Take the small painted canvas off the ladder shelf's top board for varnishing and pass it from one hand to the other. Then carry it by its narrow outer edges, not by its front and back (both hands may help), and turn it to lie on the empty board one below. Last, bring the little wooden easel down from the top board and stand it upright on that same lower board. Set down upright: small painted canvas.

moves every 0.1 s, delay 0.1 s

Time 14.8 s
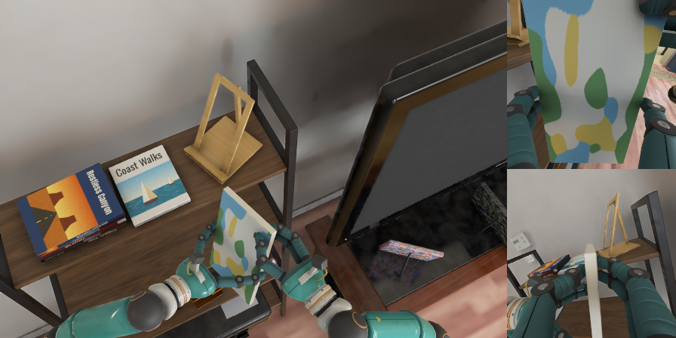C562 R506731336435497576571534562008t500487645i512512646m488513646e597785294 L490757336571532562568490428126t500578643i512422643m488421643e394789291

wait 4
R500500500500500500500t500522489i500482491m500481491
Rt500508497i500493497m500493497
Rt500499500i500501500m500501500
Rt500498500i500502500m500502500
Rt500497500i500503500m500503500
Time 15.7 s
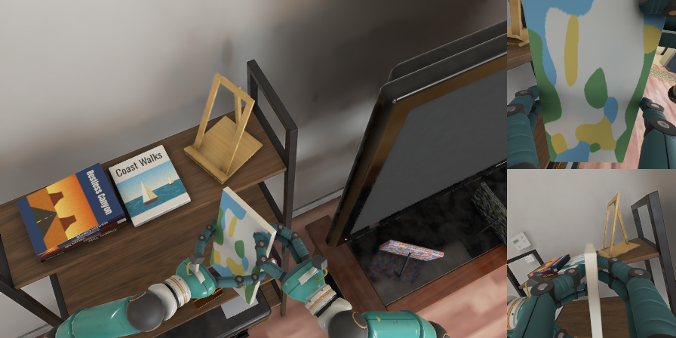C562 R506731336435497576571534562012t500486645i512514647m488515647e597785294 L490757336571532563568490428126t500578644i512422643m488422643e394789291

Rt500496500i500503500m500503500
Rt500488500i500511500m500511500
Rt500483500i500517500m500516500
hold
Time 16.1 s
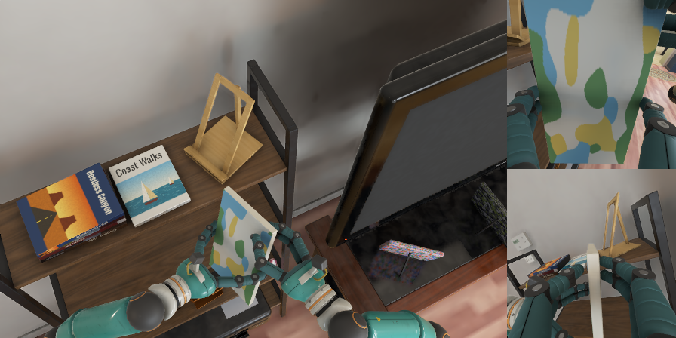C562 R506731336435497576571534562034t500474645i512524647m488525647e597785294 L490757336571532563568490428126t500578644i512422643m488422643e394789291

Rt500492500
hold
hold
hold
R502500497e498502500
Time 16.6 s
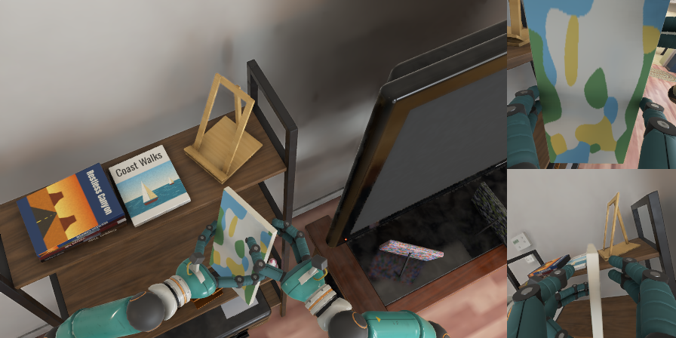C562 R506731336435497576571534562049t500466645i512533647m488532647e597785294 L490757336571532563568490428126t500578644i512422643m488422643e394789291

R505500494e497506500
R509499490e498508498
R514497487e504504496
R519492487499500500500e512496493 L498502499500500501500
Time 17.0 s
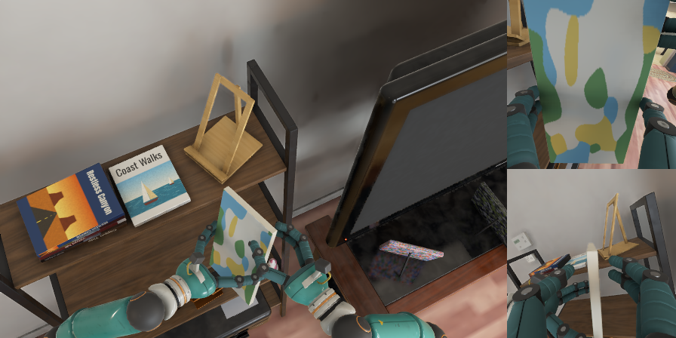C562 R509731332435497576571534562050t500466645i512533647m488533647e597788293 L490757336571532563568490428126t500578644i512422643m488422643e394789291

R522488490499499499500 L496506498499500503500
R524480495499498499500 L493510497497501505500
R524478501498498500500 L490517496495502508500
R521476504498498500500 L486521495493503511500
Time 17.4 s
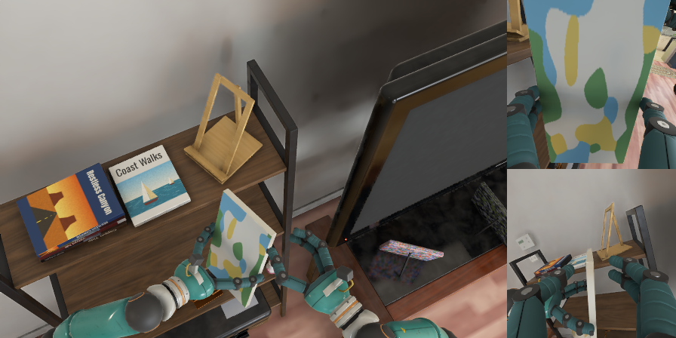C562 R519724329434499575570534562050t500466645i512533647m488533647e604783290 L488761335570538561568492427126t500578644i512422643m488422643e391787289

R517479506498498499500 L483525494492504513500
R511484504 L482528492492504514500
R507490502 L482529492491504515500
L482529493491504515500
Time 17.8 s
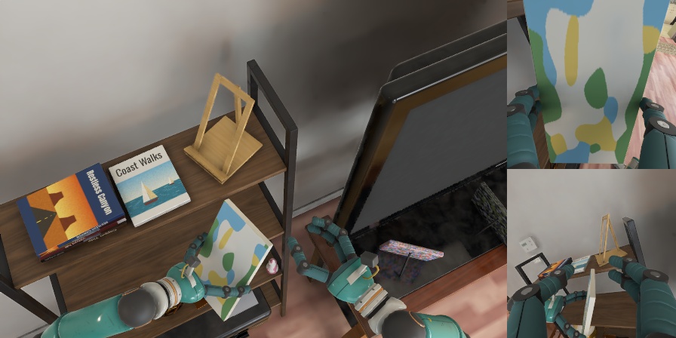C562 R525716331432501573569535563050t500466645i512533647m488533647e607777289 L481773331563558551565496424126t500578644i512422643m488422643e386783285

R501499501 L482528493491504514500
L481529494491504515500
R500500500 L481530495491504515500
L482531497491504515500
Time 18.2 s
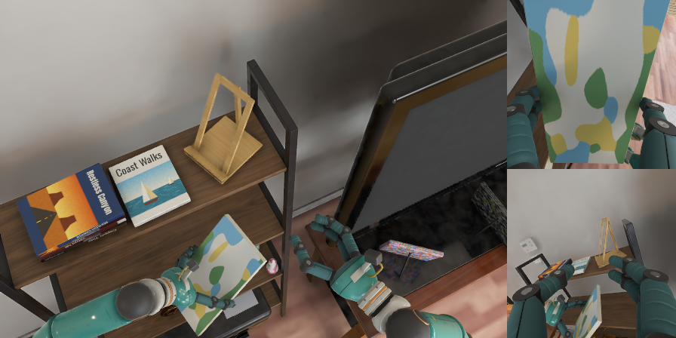C562 R526716331432501574569535563050t500466645i512533647m488533647e607777289 L472786328551577538560499420126t500578644i512422643m488422643e383781283

L483532499491504515500
L483533501491504514500
L482533501491504514500
L482533501491504515500e506505505
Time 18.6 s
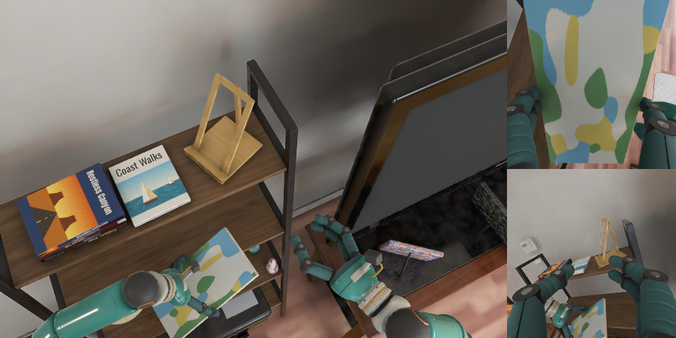C562 R526716331432501574569535563050t500466645i512533647m488533647e607777289 L464802328534591523555500417126t500578644i512422643m488422643e384780284

L483533502491504514500
L483534503491504514500
L482532504492504514500e506497506
L482528508493503512500e504491507
